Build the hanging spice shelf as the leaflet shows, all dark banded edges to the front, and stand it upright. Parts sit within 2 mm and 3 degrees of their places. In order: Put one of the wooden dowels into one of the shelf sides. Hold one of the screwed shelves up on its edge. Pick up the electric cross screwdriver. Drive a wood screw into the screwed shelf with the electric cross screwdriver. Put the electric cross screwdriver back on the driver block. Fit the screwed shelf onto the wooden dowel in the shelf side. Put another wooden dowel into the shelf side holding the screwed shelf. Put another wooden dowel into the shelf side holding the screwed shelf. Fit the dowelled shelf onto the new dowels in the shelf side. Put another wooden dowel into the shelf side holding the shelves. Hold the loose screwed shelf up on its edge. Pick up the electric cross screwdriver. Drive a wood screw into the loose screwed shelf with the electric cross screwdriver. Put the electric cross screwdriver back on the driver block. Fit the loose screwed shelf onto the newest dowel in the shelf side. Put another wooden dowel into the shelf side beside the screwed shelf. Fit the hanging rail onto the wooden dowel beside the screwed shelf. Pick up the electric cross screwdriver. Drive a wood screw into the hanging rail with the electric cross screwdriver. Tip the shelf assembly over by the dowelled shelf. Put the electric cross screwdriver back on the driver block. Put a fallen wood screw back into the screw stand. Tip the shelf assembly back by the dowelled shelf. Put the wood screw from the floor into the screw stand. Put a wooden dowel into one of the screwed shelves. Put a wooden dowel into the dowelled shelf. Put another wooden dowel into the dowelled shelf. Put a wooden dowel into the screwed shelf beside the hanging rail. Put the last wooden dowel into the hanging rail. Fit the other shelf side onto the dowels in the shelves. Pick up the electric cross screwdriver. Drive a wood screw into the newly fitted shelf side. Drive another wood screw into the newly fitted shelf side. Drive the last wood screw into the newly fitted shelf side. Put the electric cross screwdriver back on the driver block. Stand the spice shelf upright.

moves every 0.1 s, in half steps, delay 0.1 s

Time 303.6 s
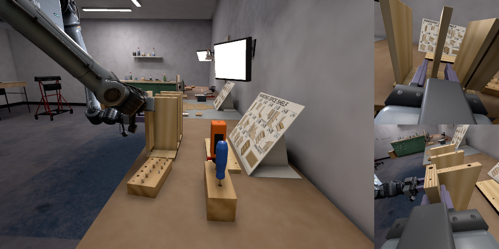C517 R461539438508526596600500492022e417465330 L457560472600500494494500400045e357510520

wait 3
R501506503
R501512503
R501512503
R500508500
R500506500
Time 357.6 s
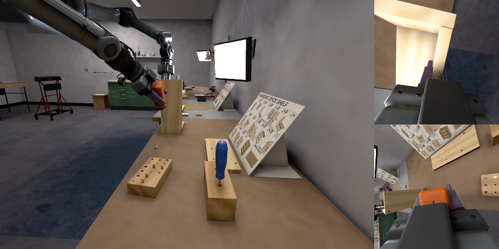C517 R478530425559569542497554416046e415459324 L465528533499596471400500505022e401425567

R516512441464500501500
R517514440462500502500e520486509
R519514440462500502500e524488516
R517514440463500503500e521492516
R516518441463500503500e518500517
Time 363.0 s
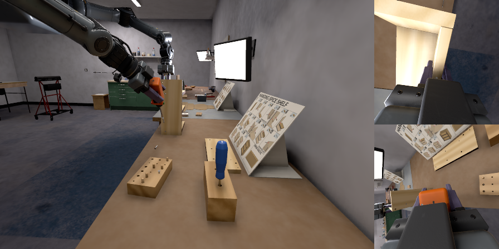C517 R476525426560559554497569428046e408459319 L465528533499596471400500505022e401425567

R485484542536500499500
R483484541537500497500
R482484538537500497500
R485484537536500499500
R484484539536500499500
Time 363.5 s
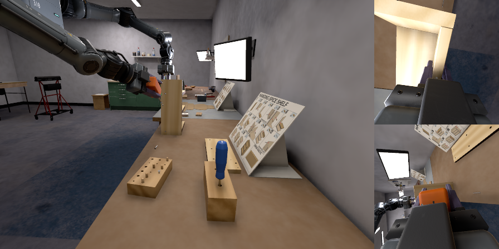C517 R471521437560536571498590456046e405467322 L465528533499596471400500505022e401425567

R484484539537500497500e498536523
R483484541537500497500
R486484549534500498500
R488488563529500500500
R495492568520500500500
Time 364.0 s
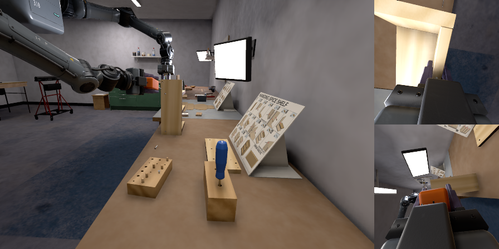C517 R467517450561510579500599488046e405479331 L465528533499596471400500505022e401425567

R499498564509500500500
R500500538503500499500
hold
R501498498
hold
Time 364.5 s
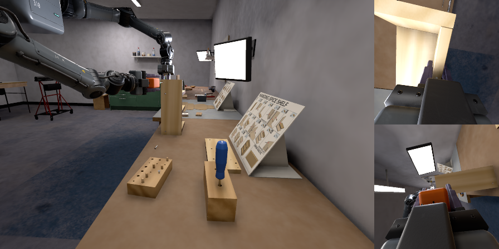C517 R466516460561504579500600495046e406485338 L465528533499596471400500505022e401425567

hold
hold
hold
R501496503
R503494508
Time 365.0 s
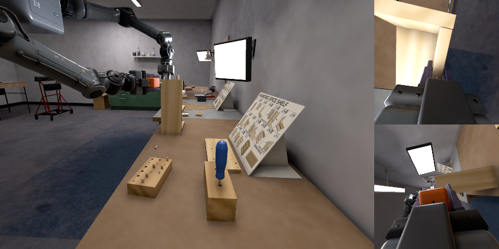C517 R466516461561504579500600494046e406485338 L465528533499596471400500505022e401425567

R502494510
R503498508
hold
hold
hold
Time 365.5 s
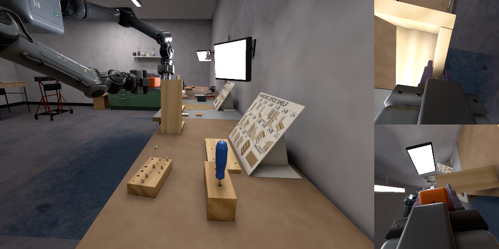C517 R467516462561504579500600494046e406485339 L465528533499596471400500505022e401425567

hold
R500498500
hold
hold
R500498500
R499496502
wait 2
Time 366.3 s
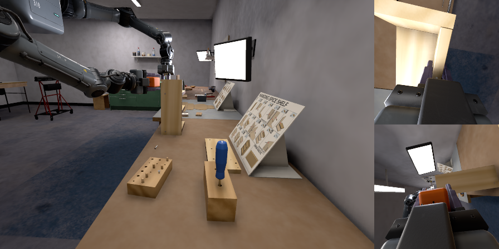C517 R466515463561504579500600495046e406485339 L465528533499596471400500505022e401425567

R502498501e505498503
R501500503e506500505
hold
hold
R502498501
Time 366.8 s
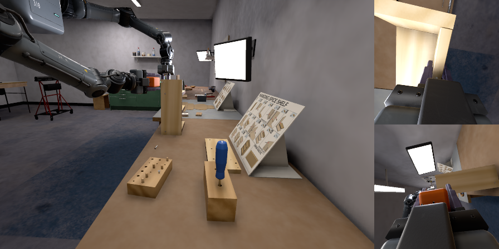C517 R466516463561504579500600495046e407485340 L465528533499596471400500505022e401426567

hold
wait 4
R501498503
R500498504
R500498504
R501498503
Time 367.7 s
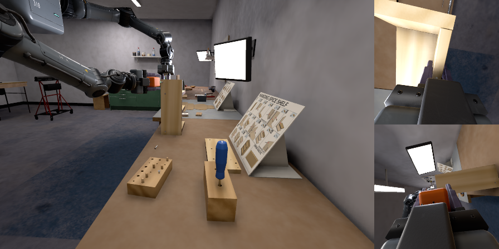C517 R466515464561504579500600495046e407486341 L465528533499596471400500506022e401426567

hold
R502498501
hold
hold
hold
R502500501
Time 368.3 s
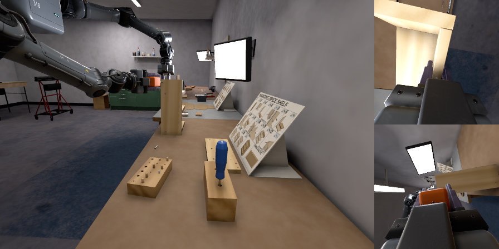C517 R466515465561504579500600495046e407486341 L465528533499596471400500506022e401426567

R502502501
R501500503
R500500504
R501500507
R501500507
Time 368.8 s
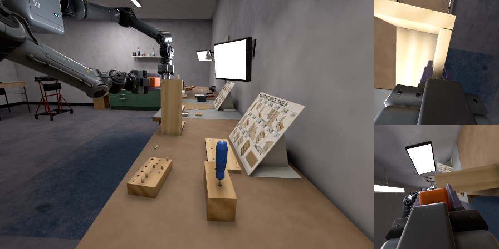C517 R466516466561504579500600495046e407486342 L465528533499596471400500506022e401426567

hold
hold
hold
hold
hold
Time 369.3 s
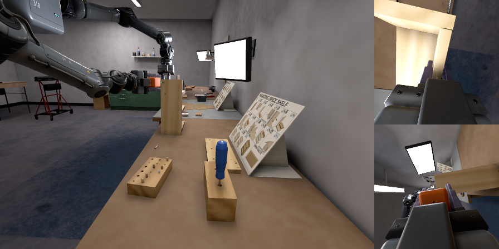C517 R466516466561504579500600495046e408487342 L465528533499596471400500505022e401426567

R501498503502502501500
R502498505
R501498507
R502498505
R502498505 L502498496
